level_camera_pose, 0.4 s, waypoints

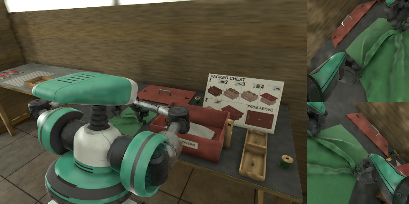R -121 676 1030, 0 100 -2, 36 2 93, 0, tips 16 42 123, 16 59 124, 6 44 65, -10 42 58, -22 41 52. L -295 684 1131, -1 100 -2, -67 -2 -74, 0, tips 16 -38 122, 17 -55 123, 7 -44 67, -9 -40 60, -21 -39 54. Base. Camera 1499, -3 47 88, 100 6 0
R470669508500600498536502593000t500500500i500500500m500500500r500500500l500500500 L426671533499600498433498426000t500500500i500500500m500500500r500500500l500500500 B500500500

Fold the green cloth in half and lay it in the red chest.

Rt500501500i500498499m500500499 L426671532499600498433498426002t499504501i499496502m500500501r499499502l500499501
